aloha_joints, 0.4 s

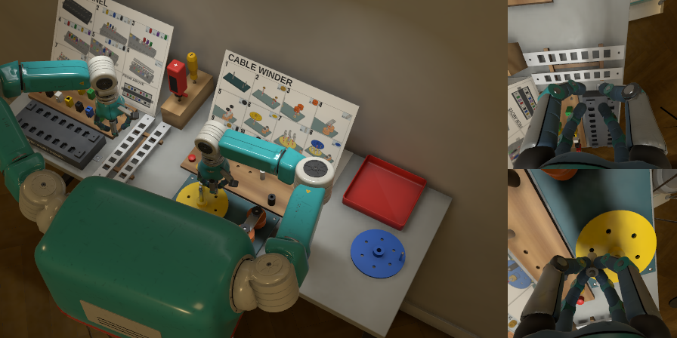R joints 80 17 -75 90 80 -88 -19, 393 21 88, -1 -1 -100, -29 96 0, 11, tips 0 -12 122, 12 0 122, 0 12 122, -13 0 122. L joints 88 80 -86 116 -80 78 -95, 409 326 185, -1 0 -100, -84 -54 1, 28, tips 0 21 123, 21 0 123, 0 -21 123, -21 0 123. Torso joints 447. Base. Camera -544 -460 1675, 53 21 -82, 37 -93 1
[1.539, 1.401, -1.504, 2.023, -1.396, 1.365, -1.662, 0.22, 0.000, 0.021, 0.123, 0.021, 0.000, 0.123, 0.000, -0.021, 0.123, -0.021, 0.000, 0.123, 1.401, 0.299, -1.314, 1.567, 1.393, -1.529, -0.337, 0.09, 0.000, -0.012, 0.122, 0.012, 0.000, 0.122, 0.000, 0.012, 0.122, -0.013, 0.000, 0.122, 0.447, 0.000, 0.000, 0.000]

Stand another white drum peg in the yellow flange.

[1.539, 1.401, -1.504, 2.023, -1.396, 1.365, -1.662, 0.22, 0.000, 0.020, 0.123, 0.021, 0.000, 0.123, 0.000, -0.021, 0.123, -0.021, 0.000, 0.123, 1.385, 0.291, -1.327, 1.554, 1.377, -1.515, -0.342, 0.00, 0.000, -0.006, 0.119, 0.000, 0.000, 0.116, 0.000, 0.002, 0.116, -0.002, 0.000, 0.116, 0.447, 0.000, 0.000, 0.000]
